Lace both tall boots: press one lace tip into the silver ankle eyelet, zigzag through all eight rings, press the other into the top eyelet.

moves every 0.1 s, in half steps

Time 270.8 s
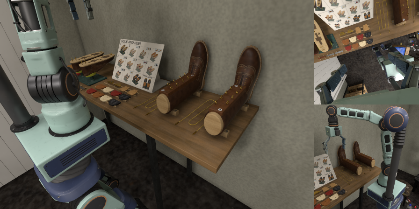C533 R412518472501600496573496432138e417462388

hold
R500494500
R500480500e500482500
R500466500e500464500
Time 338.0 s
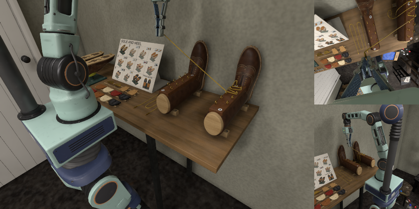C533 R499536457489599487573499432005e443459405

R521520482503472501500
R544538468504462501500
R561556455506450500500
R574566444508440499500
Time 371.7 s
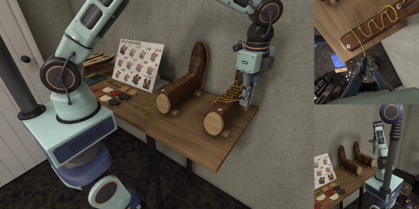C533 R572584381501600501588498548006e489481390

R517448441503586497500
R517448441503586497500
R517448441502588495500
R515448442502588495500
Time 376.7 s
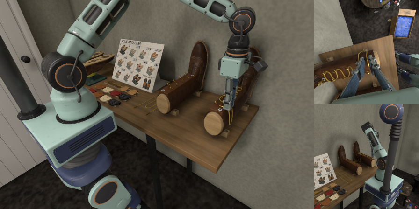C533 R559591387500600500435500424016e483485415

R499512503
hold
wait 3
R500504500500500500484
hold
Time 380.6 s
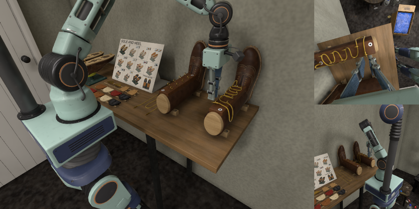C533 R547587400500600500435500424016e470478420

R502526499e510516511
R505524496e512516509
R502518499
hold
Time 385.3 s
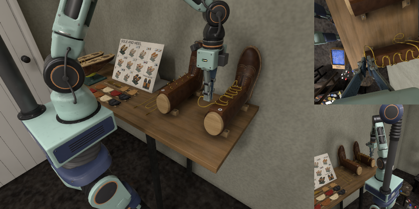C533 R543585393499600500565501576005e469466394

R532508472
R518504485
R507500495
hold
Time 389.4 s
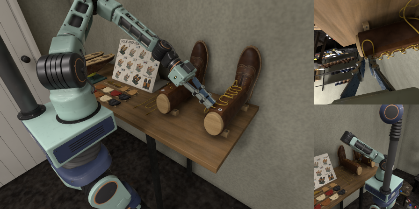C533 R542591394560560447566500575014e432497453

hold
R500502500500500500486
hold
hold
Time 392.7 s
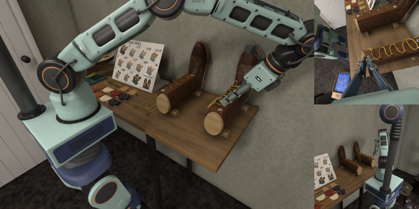C533 R555585384453580538565502576006e505501374

hold
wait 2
R500504500
R498508501
R498510501
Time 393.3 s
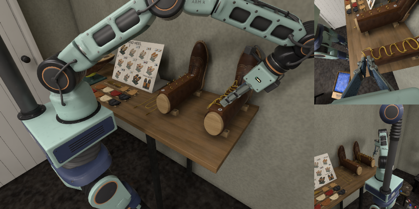C533 R555586384453580538566503575006e506501374

R499510503
R499512503
R499510503
R498506501
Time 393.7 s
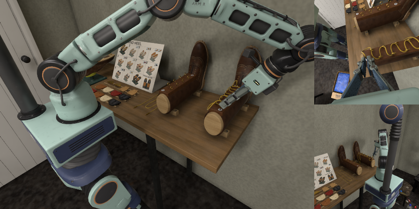C533 R555588385453580538565503576006e506502374

R500504500
R500504500
R500504500
R500504500
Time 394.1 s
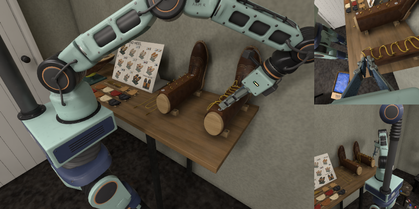C533 R555589385453580538565503576006e506502374

R500504500
R500504500
R500506500
R500506500
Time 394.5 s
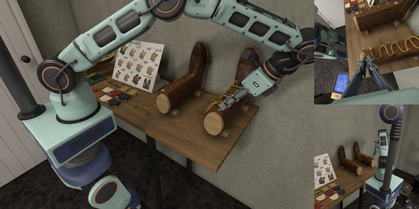C533 R555590385453580538566503576006e506502374

R500506500
R500508500
R500508500
R500500500
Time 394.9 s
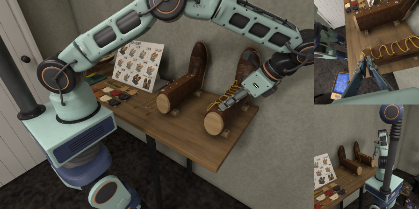C533 R555590385453580538566503576006e506503374

hold
hold
hold
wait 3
R499502498499500498500
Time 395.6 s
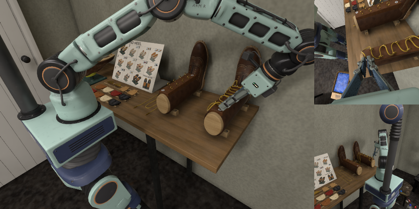C533 R555590385453580538566503575006e506502374

R499506498497500497500
R499508498
R500512500495500498500
R499514498494500496500
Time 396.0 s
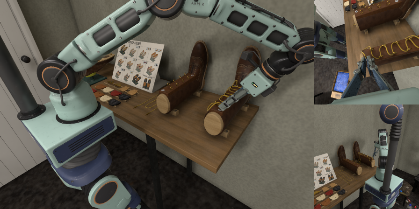C533 R555591385455581537566503575006e505501375

R499516498
R499514498497500497500
R499518498494500496500
R500520500
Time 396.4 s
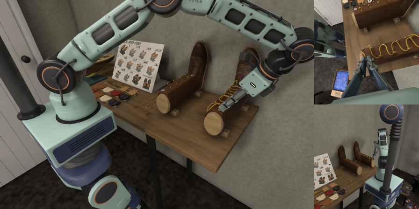C533 R555591385457583535566502575006e505499376

R498522501494500496500
R502502499500500500500
hold
hold
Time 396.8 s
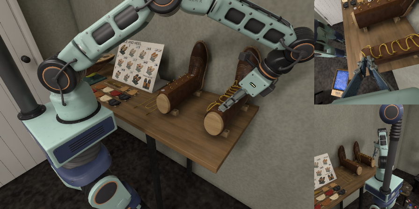C533 R555591385457583535566502575006e504499376

R500500500497500499500
hold
hold
R499500498499500498500
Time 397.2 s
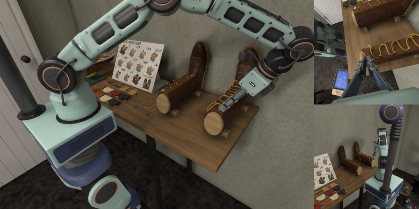C533 R555591385457584534566503575006e504499376

hold
hold
hold
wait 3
R499500498498500501516
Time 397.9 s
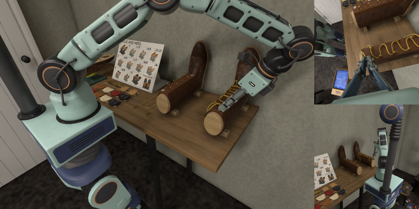C533 R555591385458584534566502575006e504498376

hold
hold
hold
R501500504
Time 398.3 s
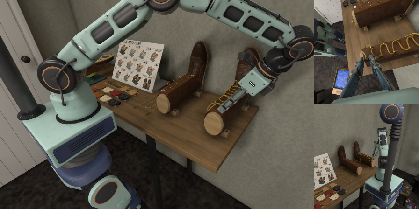C533 R554591384458584533566503575022e504498376

hold
R502494499
R506482494
R511464490
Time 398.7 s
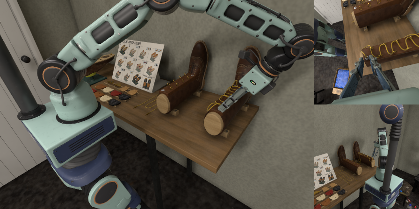C533 R555589384458584533566503575022e504498376

R514448486
R511446490497512497500
R507452495487534494500
R498460501480556490500
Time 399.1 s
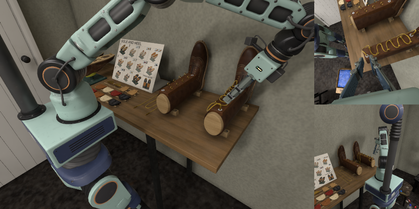C533 R558579382464587534575505567022e500492375

R493466505475568490500
R491470503473574488500e418414544
R491476503472576487500e416424551
R486480509473574488500
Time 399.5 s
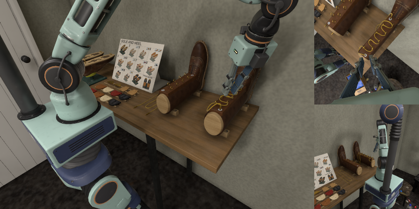C533 R556572383490595528598505517022e483474384

R477480512473568490500
R454484527475552496504
R422490549480534505500
R397498564482524510500
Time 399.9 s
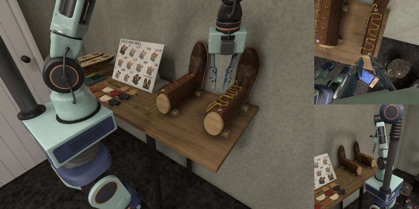C533 R546569389502599512597501477026e464463392

R387504572481522513500
R386506572481522513500
R382510574482524515500
R382508574482524515500
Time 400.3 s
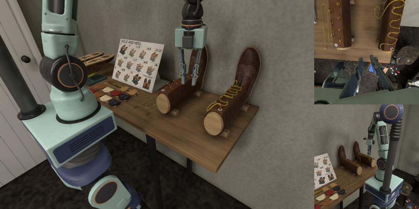C533 R521570405495600498592503460026e448457393

R382508574482522515500
R382508574482522515500
R384508573483524512500e471500521
R382508576481524513500
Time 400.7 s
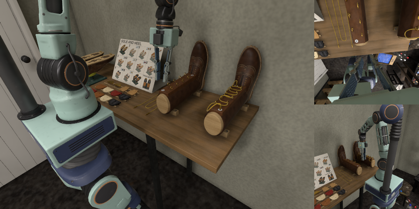C533 R495572420486598486583504444026e439455395

R382506576482522515500
R386510574484522514500
R386514574484524514500
R395530575481524517500
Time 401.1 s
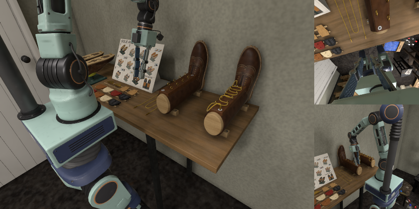C533 R470574436475594476572501431026e435457403

R412554576474522522500
R447578565470516530500e547580638
R482600551469508539500e597612637
R510608535470504540500e631636613
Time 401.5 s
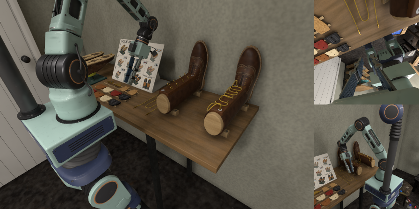C533 R457589450454579459564498423026e445473430

R522612526472502540500e624656594
R519604519481502530500
R510598511493502515500
R506578504
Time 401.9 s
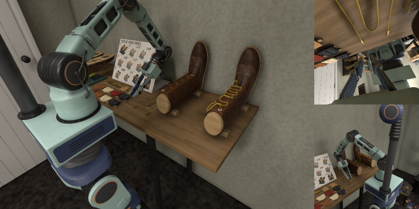C533 R460612454439560448564498423026e464503446

R504554501
R503530501
hold
hold
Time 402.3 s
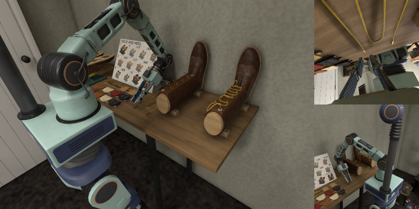C533 R460620454439560449563499423026e466508448

R502500499
hold
hold
hold
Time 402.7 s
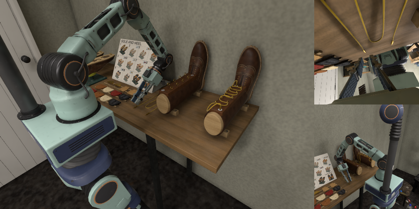C533 R460620454439561449563499423026e466508448

R501510502501500502492
R501520502
R501524502
R501522502
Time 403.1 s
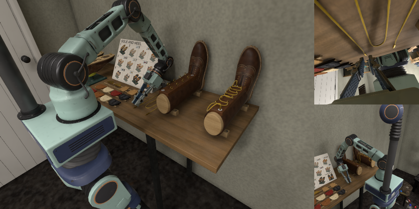C533 R460624454438560449563500423018e467511449

R500520500
R500518500
hold
hold
hold
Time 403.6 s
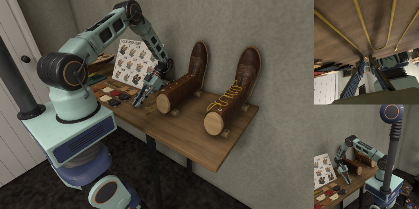C533 R460626454438560449563500423018e468514449

hold
hold
R500502500
R500500500500502500491
R500500500500502500482
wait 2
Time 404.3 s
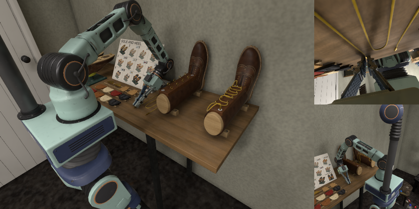C533 R460626454438560450563500422006e468514449

hold
hold
hold
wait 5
R500500500500500500510
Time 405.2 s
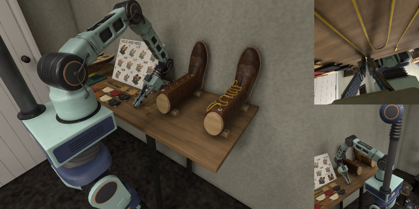C533 R460626454438560450563500422006e468514449

R500500500500500500507
hold
hold
R501500502
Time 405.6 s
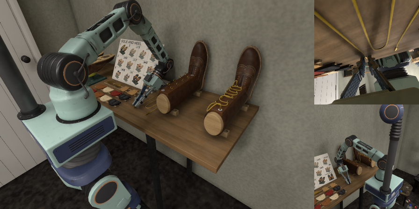C533 R460626454438560450563500422013e468514449

hold
R503500501
hold
R500500500500500500487
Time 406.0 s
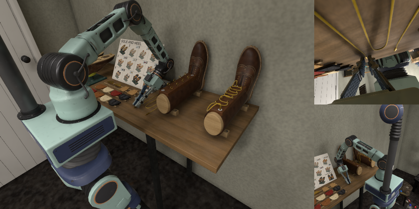C533 R461626455438560450563500422012e468514449

hold
hold
hold
hold
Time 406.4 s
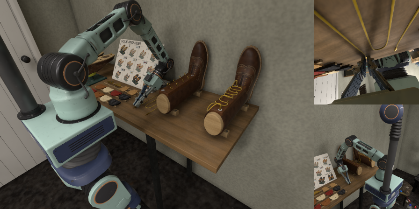C533 R461626455438560450563500422006e468514449

hold
hold
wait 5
R501488502503500497500
R501474502507500491500
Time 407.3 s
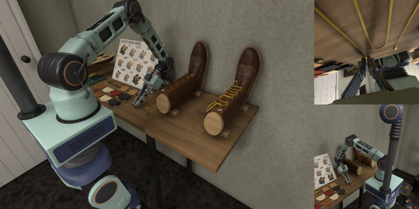C533 R461625455438561450563500422006e468512449

R503452503515500482500
R505434507519498476500
R510422509522498471500
R518420509523498470500
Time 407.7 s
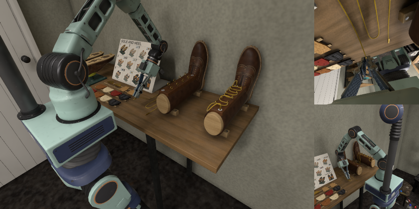C533 R462612456450577459563500422006e459491441

R532418512531492468500
R543420514535484468500
R558422515537478466500
R567430516537474466500
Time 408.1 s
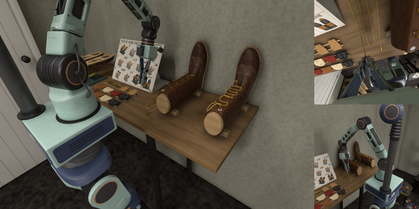C533 R473592460478596482573503432006e447469423

R574432518540472464500
R578434517540474464500
R580446516539474467500
R585456519538476470500
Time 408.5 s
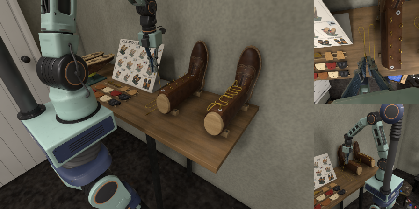C533 R490580464504599510586502449006e441458404

R593472518536480477500
R600482518534482484500
R600496520531484487500
R602504519530486487500
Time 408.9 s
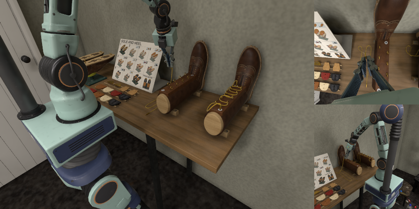C533 R509576468512594533592502460006e447458398

R601508515530486487500
R598508514530486487500
R584512509526488489500
R565516503520490491500
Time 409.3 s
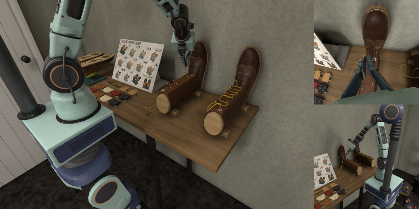C533 R532579470515583554596501471006e463463395

R540522494513494495500
R522528484
R510526481
R505520483
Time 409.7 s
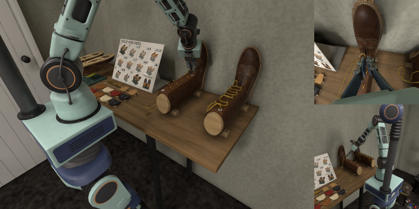C533 R537584467516580558596501473006e472467392

R501512491
Re498502507
hold
hold
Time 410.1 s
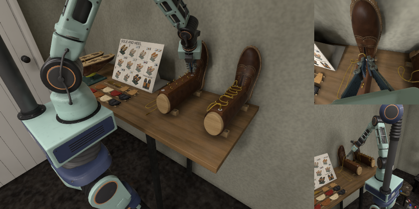C533 R536585466515580558596501473006e472467392

hold
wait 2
R500504500
R501508502
R501510504
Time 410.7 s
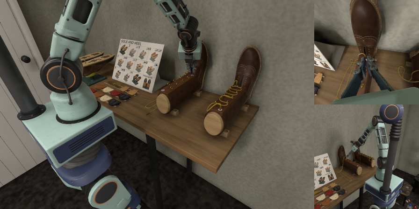C533 R537586466515580558596501473006e473468392

R501510504
R501510502
R500508500
R500506500
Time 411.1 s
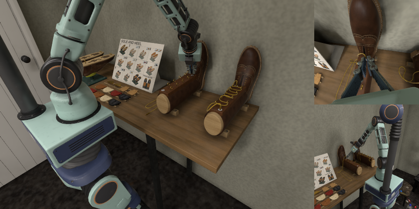C533 R537588467515580558596501473006e474469392

R500504500
R500504500
R500504500
R500504500
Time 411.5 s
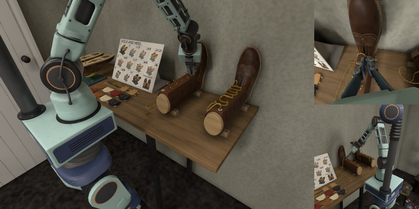C533 R537589467515580558596501473006e475469392

R500504500
hold
R500504500
R500506500
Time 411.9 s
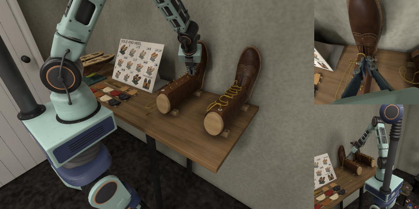C533 R537590467515580558596501473006e475469392

R502506499
R502508499
hold
R500508500
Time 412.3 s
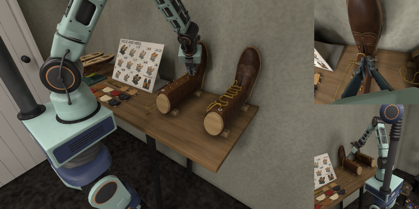C533 R537590467515580558596501473006e476470392

R500510500
hold
R500500500
hold
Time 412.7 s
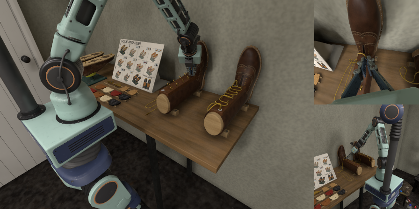C533 R537590467515580558596501473006e476470392

hold
hold
hold
hold
R500502500498500501500
